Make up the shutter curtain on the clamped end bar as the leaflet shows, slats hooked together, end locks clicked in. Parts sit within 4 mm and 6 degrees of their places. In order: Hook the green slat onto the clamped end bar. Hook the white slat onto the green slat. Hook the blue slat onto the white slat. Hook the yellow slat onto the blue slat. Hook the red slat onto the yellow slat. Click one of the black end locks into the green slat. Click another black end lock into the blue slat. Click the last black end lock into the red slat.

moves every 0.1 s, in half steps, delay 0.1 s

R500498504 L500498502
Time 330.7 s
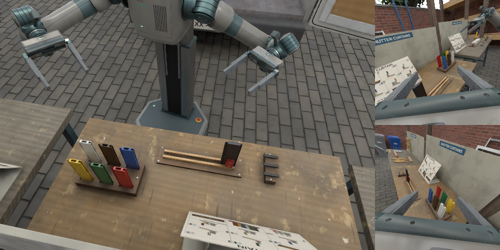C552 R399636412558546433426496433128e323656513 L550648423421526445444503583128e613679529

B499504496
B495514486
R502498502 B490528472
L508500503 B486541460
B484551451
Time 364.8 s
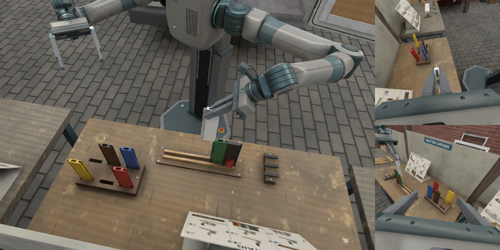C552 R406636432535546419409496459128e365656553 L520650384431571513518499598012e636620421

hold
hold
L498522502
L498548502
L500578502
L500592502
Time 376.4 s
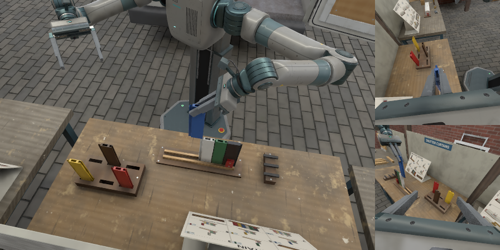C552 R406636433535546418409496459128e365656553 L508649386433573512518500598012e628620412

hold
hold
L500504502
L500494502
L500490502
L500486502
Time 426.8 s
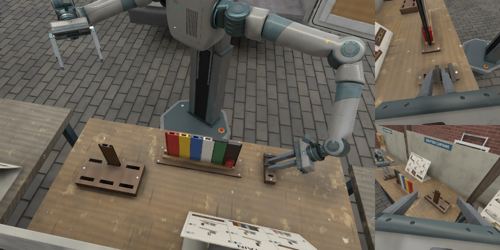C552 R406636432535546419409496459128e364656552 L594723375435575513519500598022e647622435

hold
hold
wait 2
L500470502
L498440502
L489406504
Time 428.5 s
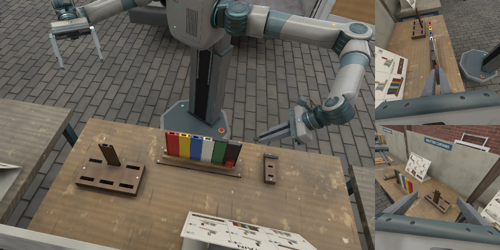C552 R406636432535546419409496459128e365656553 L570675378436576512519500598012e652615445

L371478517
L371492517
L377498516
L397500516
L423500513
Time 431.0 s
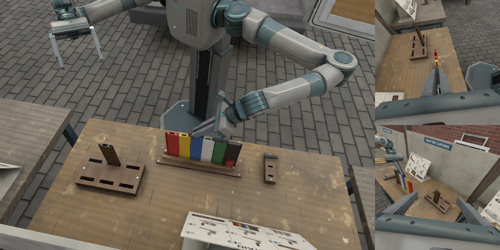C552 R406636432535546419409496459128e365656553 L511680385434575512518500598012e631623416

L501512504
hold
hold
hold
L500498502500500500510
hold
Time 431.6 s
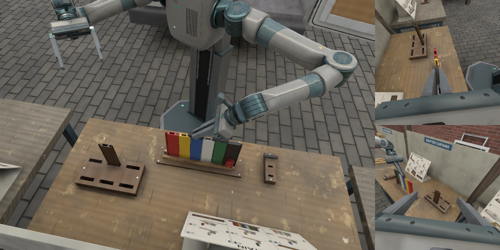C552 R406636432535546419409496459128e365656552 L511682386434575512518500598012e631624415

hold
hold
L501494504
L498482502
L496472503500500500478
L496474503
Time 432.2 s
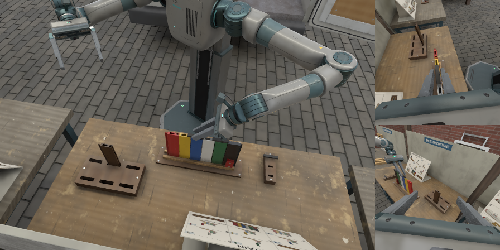C552 R406636432535546419409496459128e365656552 L511681385434575512518500598022e631624415

hold
L499494504
hold
L499506504
L500512502
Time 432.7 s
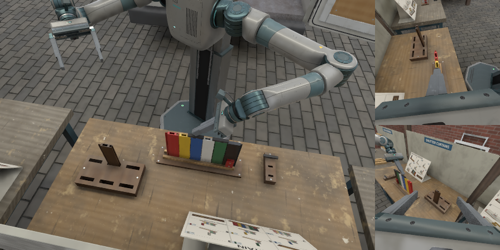C552 R406636432535546419409496459128e365656552 L510678386435575512518500598000e631623415

L500518502
L500520502
L501520504
L501526504
L500528502
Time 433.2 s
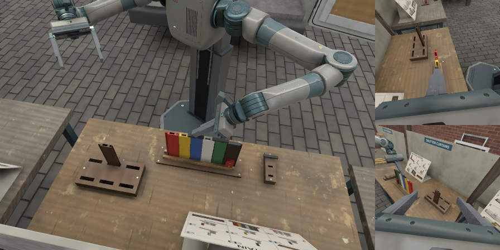C552 R406636433535546419409496459128e365656552 L510680386434574512518501598000e631624415

hold
hold
hold
hold
L501508506
L505492505
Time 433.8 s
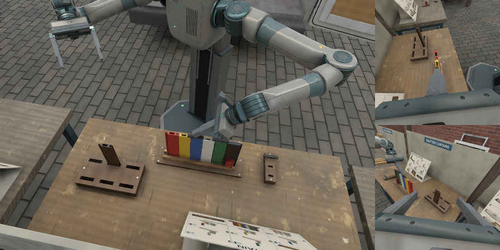C552 R406636433535546419409496459128e365656552 L510681385433573512518501598000e631624415

L521474504
L544460504
L580460505
L609474505
L625488504e564474577
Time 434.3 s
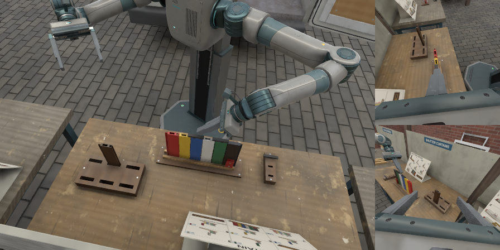C552 R406636432535546419409496459128e364656552 L517676386434575512518500598000e636621420

L629498504e558482578
L631502503e554484581
L631502503
L631502505
L631502505
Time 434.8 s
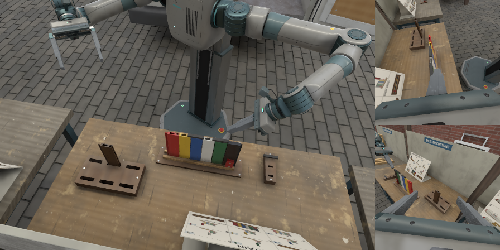C552 R406636432535546419409496459128e365656553 L546675386434574512518500598000e649616439

L631504505
L629508504500500498510
L627520504500500498507e519500547
L621538503500500498515
L603566505
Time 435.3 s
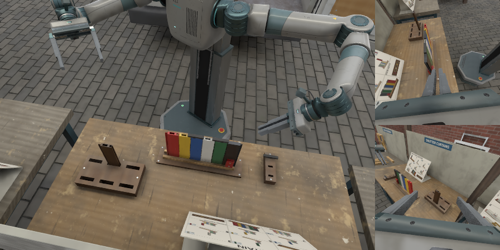C552 R406636432535546419409496459128e365656553 L576677386434574512518500598004e656612454

L582590503500500498514
L554610504
L533618502500500498505
L519618502e490530467
L513608504
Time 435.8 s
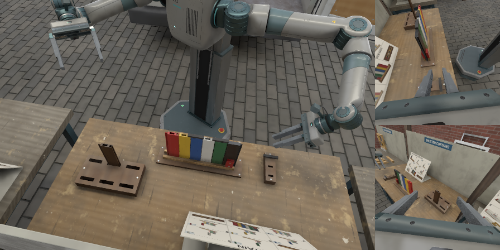C552 R406636432535546419409496459128e365656553 L593698386434574512518500598032e657616455

L507586503499500496500
L505564503
L502538502
L501520504
hold
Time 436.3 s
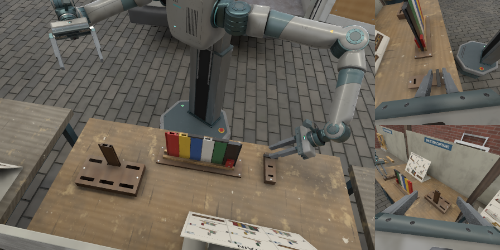C552 R406636432535546419409496459128e365656553 L595716386435575512518499598032e655620449

hold
L500498502
hold
hold
L502510500500502500495
L504520499500504500493
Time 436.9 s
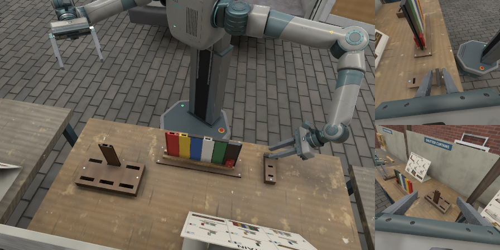C552 R406636432535546419409496459128e365656553 L595718386435575512518500598032e654620448

L504524499
L502520500
L498512502
L498506502
L500502502
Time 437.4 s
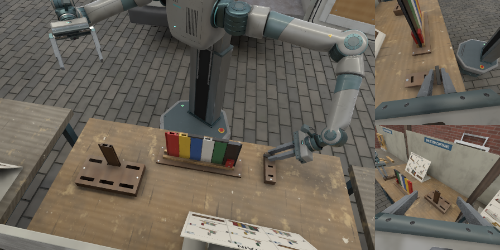C552 R406636432535546419409496459128e365656553 L595722386436575514520499598025e653622445

hold
hold
L498498502498500500475
hold
hold
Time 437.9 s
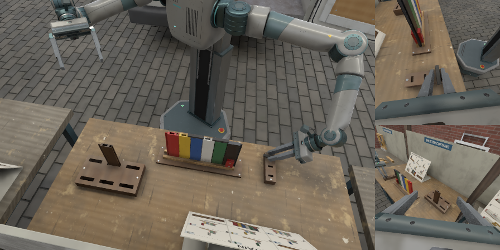C552 R406636432535546419409496459128e365656553 L595723386436575513520500598012e653622445

hold
L500496502
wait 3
L500472502
L496442503
L484410503
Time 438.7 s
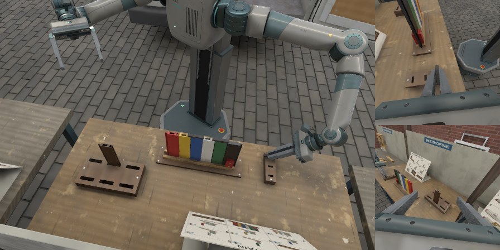C552 R406636432535546419409496459128e365656553 L595720386436575513520500598012e653622446

Re499500496 L466392504e514482532
L450384504
L438384504
L429386503502502502500
L425390502
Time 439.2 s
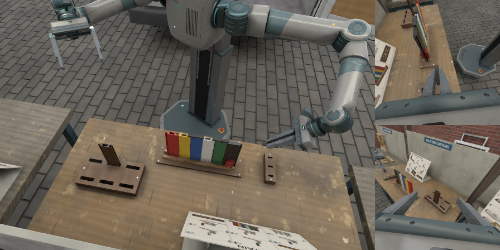C552 R406636432535546419409496459128e364656553 L586697386436576513520500598012e656617453

L419396503
L411404503e492500481
L399418505
L389432503
L378450503
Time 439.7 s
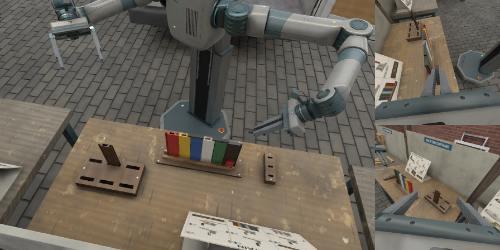C552 R406636432535546419409496459128e364656553 L566676386436576514520499598012e655614450

L374466504498498502500
L372482504
L371492505
L368498503
L368500503
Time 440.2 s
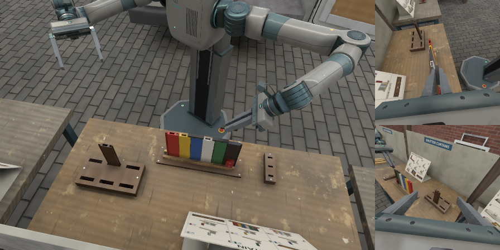C552 R406636432535546419409496459128e364656553 L538670386436576513520500598012e647616435

L372500502500498502500
L378500503
L399498503
L423500505
L454504505
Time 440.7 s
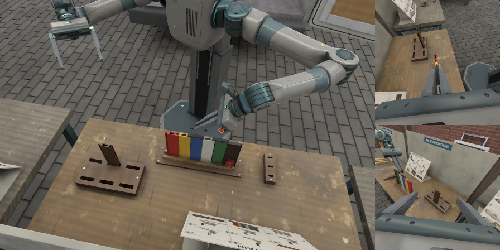C552 R406636432535547419409496459128e364656553 L511671386435575513519499598012e632622416

L476510505
L491510504
L494508503
L496504503
hold
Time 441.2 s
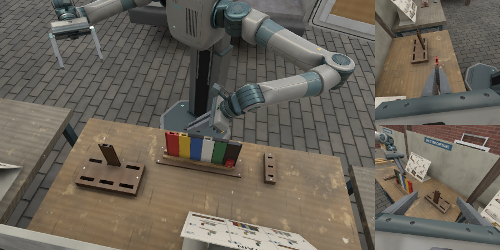C552 R406636432535546419409496459128e364656553 L506673386435575513519500598012e628624413

hold
hold
L475498509
L446498515e456508464
L414500519500500498500e432510446
L402502519e424514443
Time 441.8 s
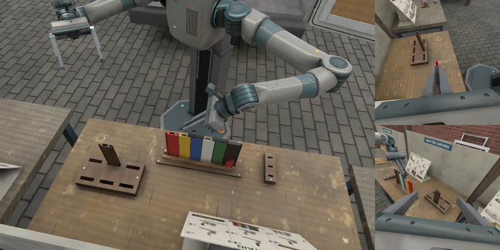C552 R406636432535546419409496459128e364656553 L500673387435575513519500598012e625625410

L420514518
L450522514
L479524508
L495518505
L501516504
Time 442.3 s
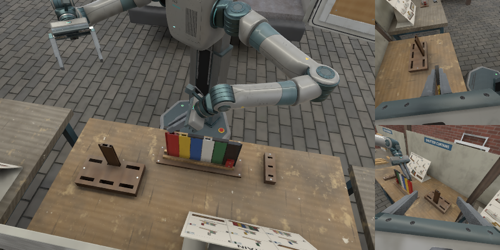C552 R406636432535546419409496459128e364656553 L487677390436576513519500598012e613628402

L500516502
L500518502
L500516502
L500512502
hold
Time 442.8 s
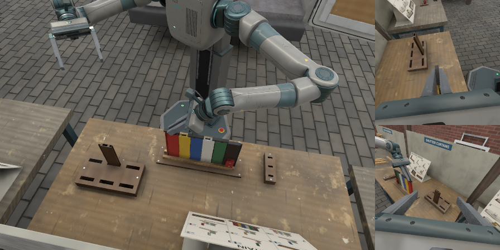C552 R406636432535546419409496459128e364656553 L487682390436576512519500598012e613629402

hold
hold
L501498504500500500510
hold
hold
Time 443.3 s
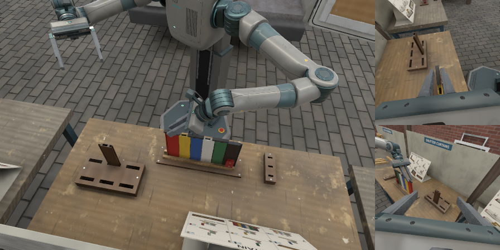C552 R406636432535546419409496459128e364656553 L487682390436576512519500598022e613629402

hold
L500494502
L498484502
L498472502500500500478
L498476502
hold
L500494502
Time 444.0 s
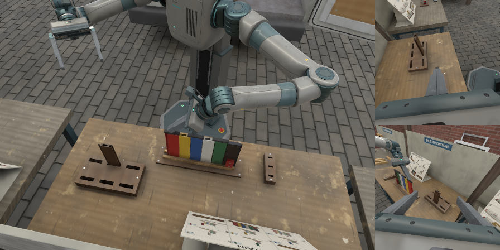C552 R406636432535546419409496459128e364656553 L487679390436576513519499598000e613629402

hold
L500504502
L501510504
L499518504
L498520502
L500522502
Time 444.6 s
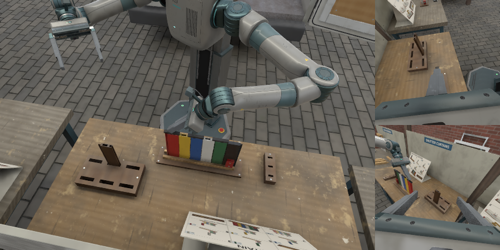C552 R406636432535546419409496459128e364656553 L487680390436575513519500598000e613629402

L503528504
L501528504
hold
hold
L500510502
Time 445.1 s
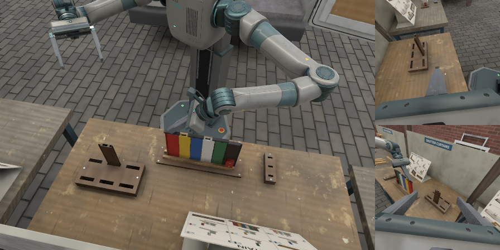C552 R406636433535546418409496459128e365656553 L487681390434574512519501598000e614629402

L501490504
L504468501
L513440502500500498528
L533414500
L548400497498500500540
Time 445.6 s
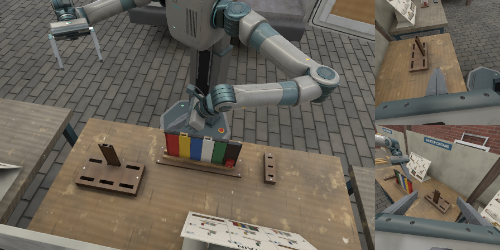C552 R406636432535547419409496459128e364656553 L488675389436575513519499598016e614628402

L556398493500500500529
L555404491500500500530
L546424493
L534446496
L516474501
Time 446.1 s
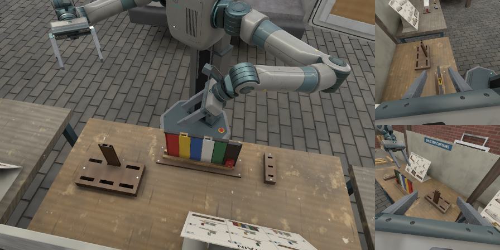C552 R406636432535546419409496459128e364656553 L500654387435575512518500598070e621622407

L505492503
L499502504
hold
L498500502
hold
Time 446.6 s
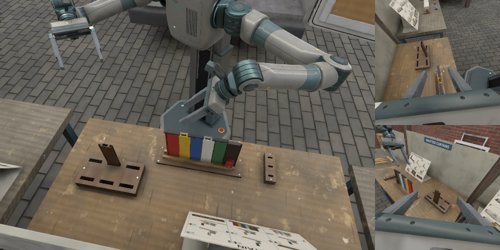C552 R406636432535546419409496459128e364656553 L501653387435575512518500598070e622622408

hold
hold
hold
hold
hold
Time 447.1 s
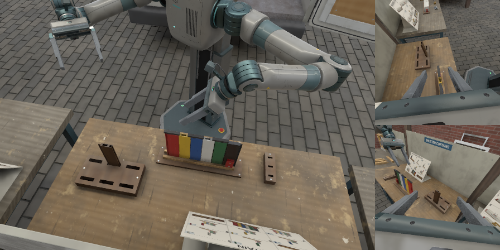C552 R406636432535546419409496459128e364656553 L501653387436575512518500598070e622622408

hold
hold
hold
hold
hold
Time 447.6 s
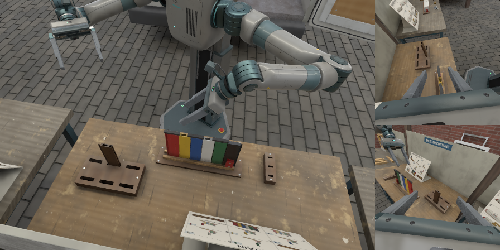C552 R406636432535546419409496459128e364656553 L501653387436575512518500598070e622622407

done
